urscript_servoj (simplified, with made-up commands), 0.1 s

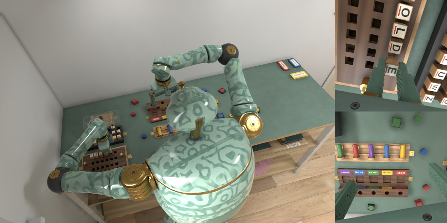R joints 132 19 -96 102 -93 107 -133, 410 -37 320, 0 0 -100, 0 100 0, 110. L joints 85 61 -87 110 110 -100 -24, 461 305 69, 1 1 -100, 97 -25 0, 18. Torso joints 282. Base. Camera -276 251 1140, 58 -25 -77, -46 -88 -6
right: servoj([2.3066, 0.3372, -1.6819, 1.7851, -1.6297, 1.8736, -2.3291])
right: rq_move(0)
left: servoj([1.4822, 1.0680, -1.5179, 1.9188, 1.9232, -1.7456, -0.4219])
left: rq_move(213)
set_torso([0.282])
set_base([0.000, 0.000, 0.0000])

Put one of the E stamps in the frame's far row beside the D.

left: servoj([1.4753, 1.0654, -1.5179, 1.9147, 1.9152, -1.7393, -0.4256])
left: rq_move(227)
set_base([0.000, 0.000, 0.0002])
